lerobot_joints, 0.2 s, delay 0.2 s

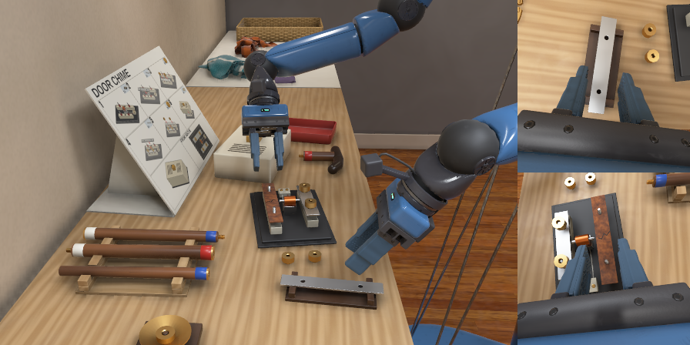R joints -2 22 53 46 -80 77, 531 -40 101, -6 70 -71, 100 8 1, 36. L joints 17 -22 102 20 -48 144, 401 251 78, 58 -10 -81, -17 -99 0, 40. Torso joints 840. Base. Camera 545 879 509, 1 -91 -42, -100 0 -1
{"right_j1.pos": -2.3, "right_j2.pos": 21.7, "right_j3.pos": 52.7, "right_j4.pos": 45.7, "right_j5.pos": -80.5, "right_j6.pos": 76.8, "right_grip.pos": 39, "left_j1.pos": 16.5, "left_j2.pos": -22.4, "left_j3.pos": 101.7, "left_j4.pos": 20.3, "left_j5.pos": -48.3, "left_j6.pos": 144.3, "left_grip.pos": 42, "t1.pos": 839.9, "forward.pos": 0.0, "left.pos": 0.0, "turn_left.pos": 0.0}

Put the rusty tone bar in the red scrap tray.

{"right_j1.pos": -4.1, "right_j2.pos": 28.3, "right_j3.pos": 32.0, "right_j4.pos": 48.8, "right_j5.pos": -69.8, "right_j6.pos": 67.3, "right_grip.pos": 39, "left_j1.pos": 16.5, "left_j2.pos": -22.5, "left_j3.pos": 101.8, "left_j4.pos": 20.3, "left_j5.pos": -48.3, "left_j6.pos": 144.4, "left_grip.pos": 42, "t1.pos": 839.9, "forward.pos": 0.0, "left.pos": 0.2, "turn_left.pos": 0.0}
